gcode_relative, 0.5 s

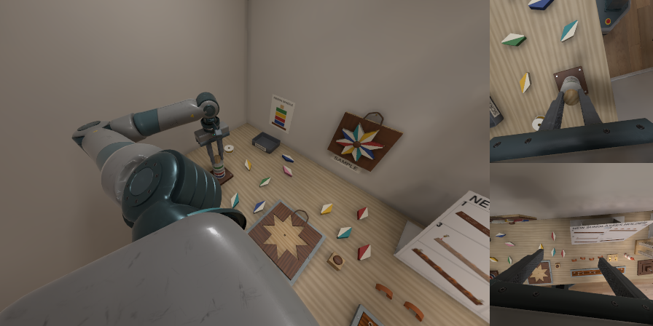R 723 -39 527, 0 0 -100, 0 -100 0, 128. L 250 594 130, 0 0 -100, -100 -10 0, 33. Base. Head 60 46. Camera 94 73 658, 35 59 -73, 86 -50 0

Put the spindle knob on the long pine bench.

T2 G91 G1 X0.2 Y0.7 Z3.1 A0.2 B0.0 C46.5 S0.3
